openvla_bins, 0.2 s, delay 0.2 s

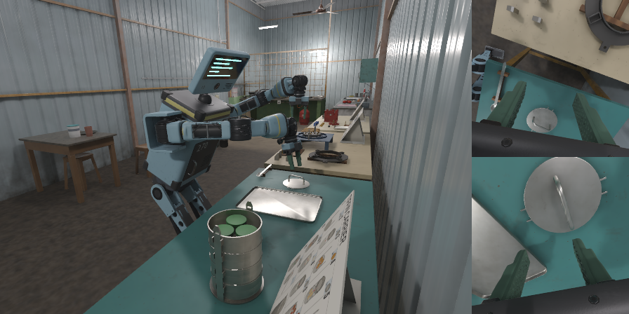R 304 43 1307, 22 97 10, 70 -22 68, 57. L 379 -245 1571, 3 96 28, 95 7 -32, 62. Base. Camera 534, -3 -96 -28

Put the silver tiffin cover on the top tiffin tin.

128 128 128 128 128 128 133 128 128 128 128 128 128 143 128 124 132
